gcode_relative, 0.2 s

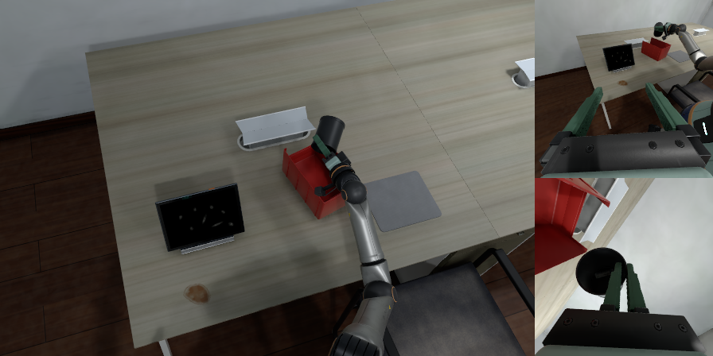R 368 -807 236, 73 -65 -21, 49 28 82, 8. L 373 63 348, 29 -87 -40, -92 -36 12, 80. Camera 176 49 1372, 20 -49 -85, -89 -46 6

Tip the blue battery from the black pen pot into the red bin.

T1 G91 G1 X-0.1 Y1.3 Z-6.7 A-7.6 B0.0 C-0.4 S0.0
